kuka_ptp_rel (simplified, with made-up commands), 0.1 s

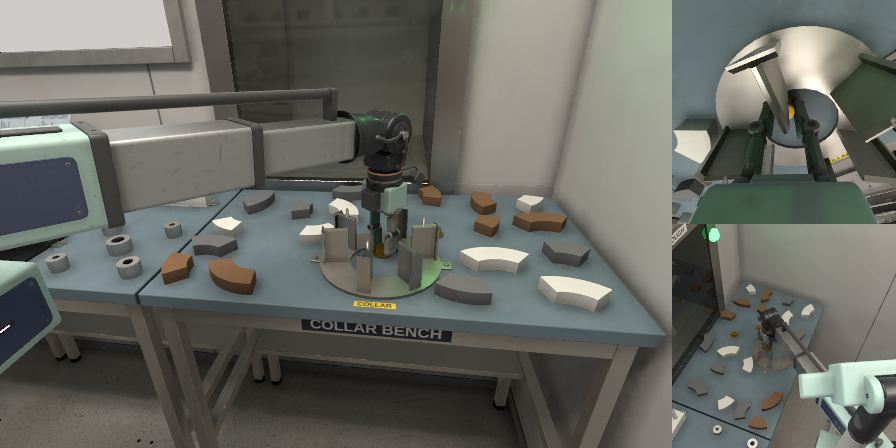R joints -50 85 152 150 0 -85 0, 537 583 782, 0 0 -100, 77 -64 0, 25. Torso joints 585. Base. Camera 563 -109 1174, -15 88 -45, 99 15 -4

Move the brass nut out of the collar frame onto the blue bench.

PTP_REL {A1 0.00, A2 1.06, A3 -0.4, A4 -0.3, A5 0.00, A6 -1.07, A7 0.00}
GRIP(12.5)
